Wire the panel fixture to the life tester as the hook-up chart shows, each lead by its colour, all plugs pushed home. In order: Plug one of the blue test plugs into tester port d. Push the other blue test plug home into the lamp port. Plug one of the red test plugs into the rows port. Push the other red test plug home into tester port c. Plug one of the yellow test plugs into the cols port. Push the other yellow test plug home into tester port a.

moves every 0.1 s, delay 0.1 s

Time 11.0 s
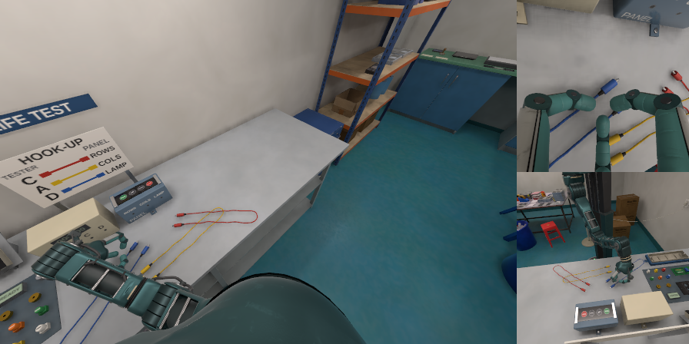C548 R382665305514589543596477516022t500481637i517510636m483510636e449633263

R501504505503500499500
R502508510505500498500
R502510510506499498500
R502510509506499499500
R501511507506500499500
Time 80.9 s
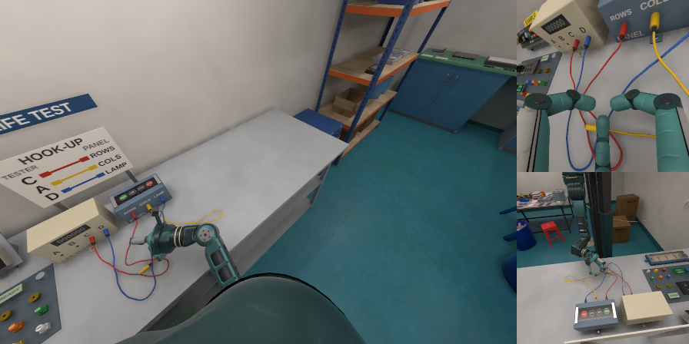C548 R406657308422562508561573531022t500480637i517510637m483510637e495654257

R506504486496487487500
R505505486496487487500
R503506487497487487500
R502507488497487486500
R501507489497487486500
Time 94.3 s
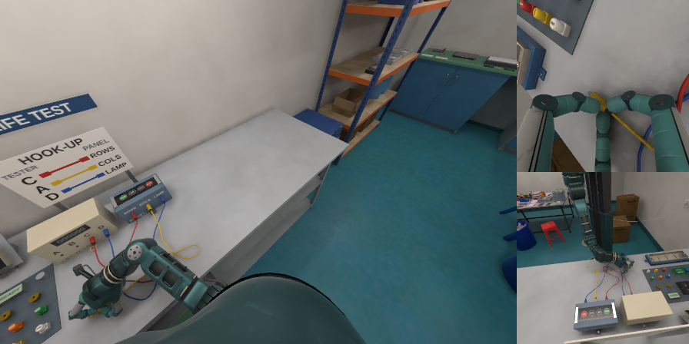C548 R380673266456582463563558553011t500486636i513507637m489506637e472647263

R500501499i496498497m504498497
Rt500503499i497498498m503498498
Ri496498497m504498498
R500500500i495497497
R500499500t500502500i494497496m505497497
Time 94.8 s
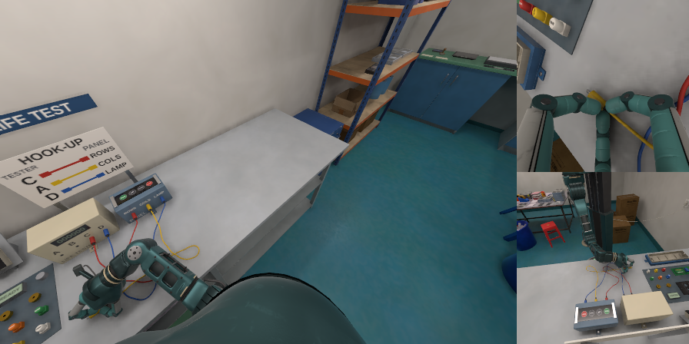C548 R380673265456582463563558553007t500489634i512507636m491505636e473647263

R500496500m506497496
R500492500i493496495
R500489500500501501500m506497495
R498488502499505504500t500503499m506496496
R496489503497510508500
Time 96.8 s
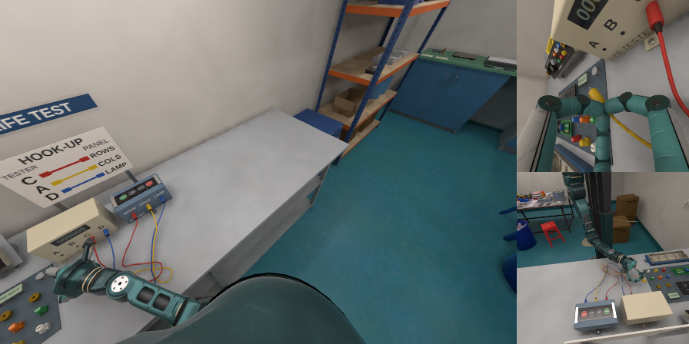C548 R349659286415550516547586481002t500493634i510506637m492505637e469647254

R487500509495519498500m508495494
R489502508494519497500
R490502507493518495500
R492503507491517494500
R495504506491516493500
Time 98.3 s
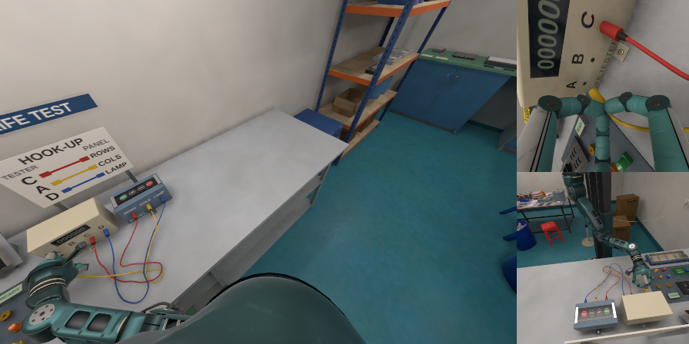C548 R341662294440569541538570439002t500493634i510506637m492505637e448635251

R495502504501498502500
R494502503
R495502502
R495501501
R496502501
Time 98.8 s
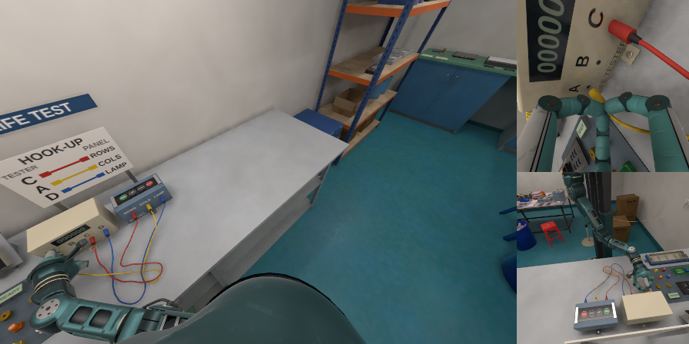C548 R338663295438567541538571441002t500493634i510506637m492505637e446633252

R496501503
R496499505
R495499507
R493499509
R492499510
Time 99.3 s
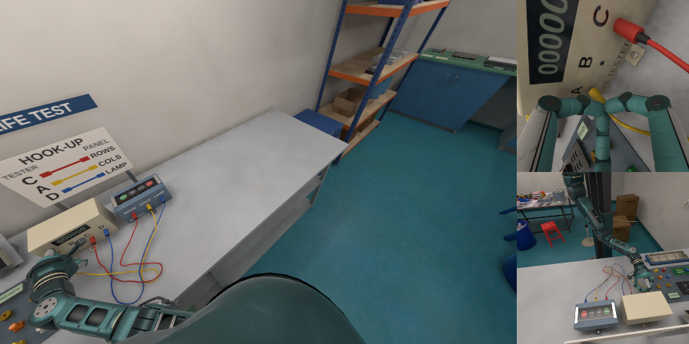C548 R336664297438567541538571441002t500494633i510506636m492505637e443631254

R491500511500500500500
hold
hold
hold
R497500504t500501501i493496497m507496496
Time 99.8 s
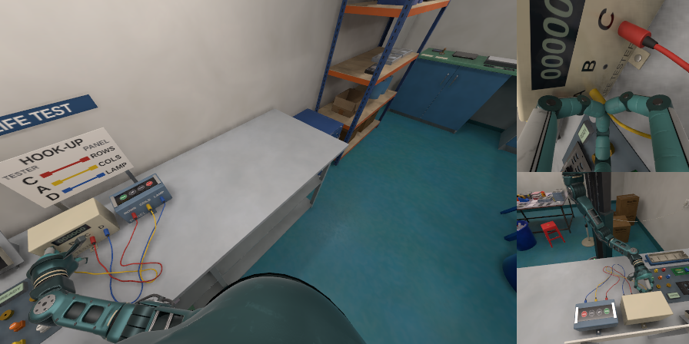C548 R335664298438567541539571441002t500494633i511506636m492505636e441629255

R500500501t500500501i494496497m506496496
R501500500t500500501i494497497m506497496
R501500500t500499501i495497497m505497497
R501500499t500497502i498499498m502499498
R502500499t500491502i503502499m496502499
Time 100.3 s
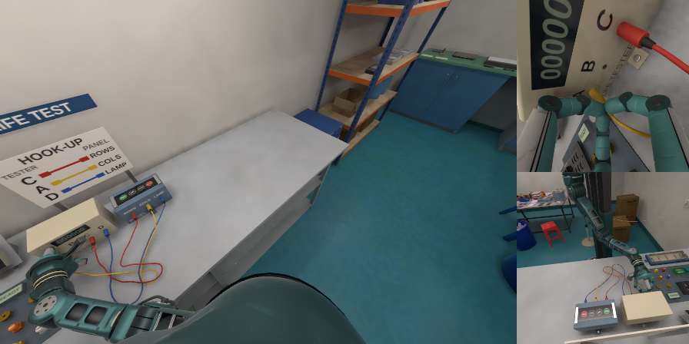C548 R336663297438567541538571441002t500493634i510506637m492505637e444631254

Rt500488503i506504500m492505500
R502499498t500489502i507504500m491505500
R504495496i505503501
R507490494t500498500m498501500
R510482492
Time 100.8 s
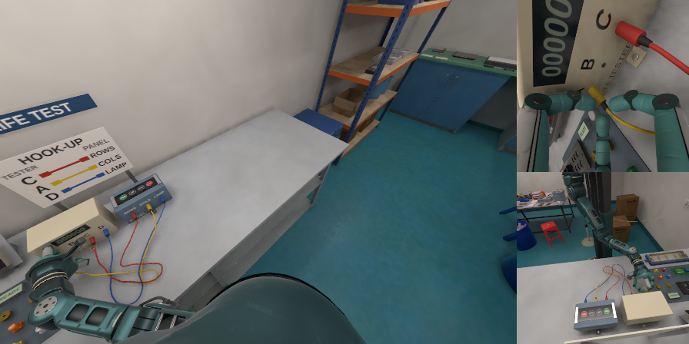C548 R338661296438567541538571441023t500480637i517510636m483510636e446633253

R512475490t500498500i502501500m498501500
R514471485501500503500t500493500i507504500m493504500
R514470479503500505500t500488501i511506501m488507501
R518467474503500507500t500486506i514508508m485508508
R522464473503500509500t500489507i511506508
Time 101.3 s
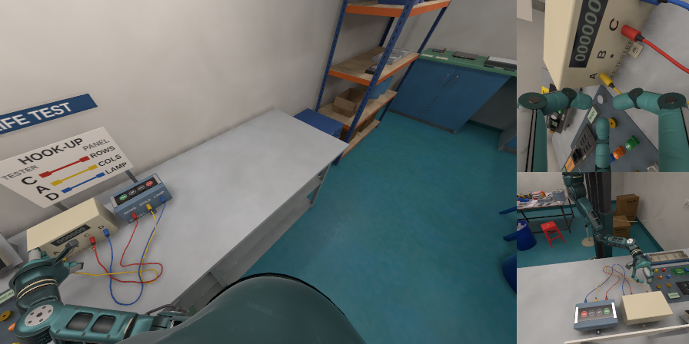C548 R345646286434562542534575443045t500469639i526515639m473516639e454639248

R523468476502500508500
R521474481501500506500
R516483488500501504500
R510490493500501503500
R504495496
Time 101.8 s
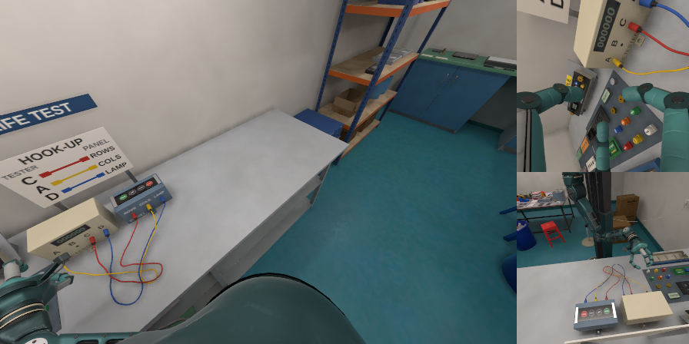C548 R355634277428553544525579445059t500463644i533519645m467519644e461644244

hold
Rt500499500
hold
hold
hold
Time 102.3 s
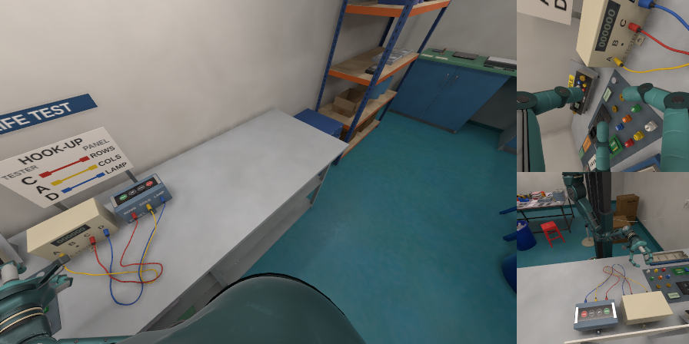C548 R355633277428553544525580445059t500462644i533519645m467519644e461644243

hold
hold
hold
hold
hold
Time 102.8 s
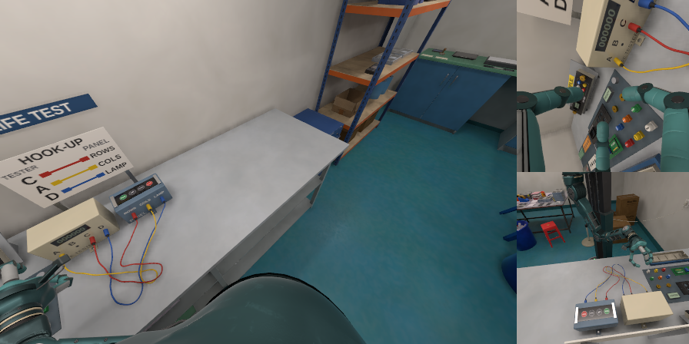C548 R355633277428553544525580445059t500462644i533519645m467519644e461644243

done
